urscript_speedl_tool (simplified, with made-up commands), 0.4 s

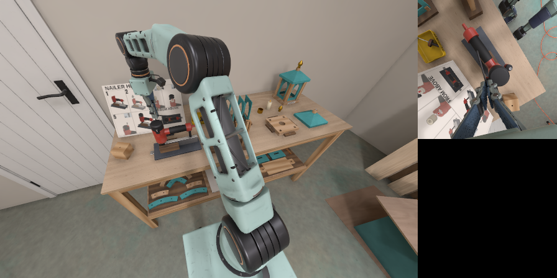R -255 394 540, -1 100 1, -5 1 -100, 3. Base. Camera 618, 0 72 69, 100 0 0

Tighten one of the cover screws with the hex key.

speedl(in_tool([-0.004, 0.006, 0.000, 0.00, 0.00, 2.21]), a=5)
rq_move(255)
set_base([0.000, 0.000, 0.000])
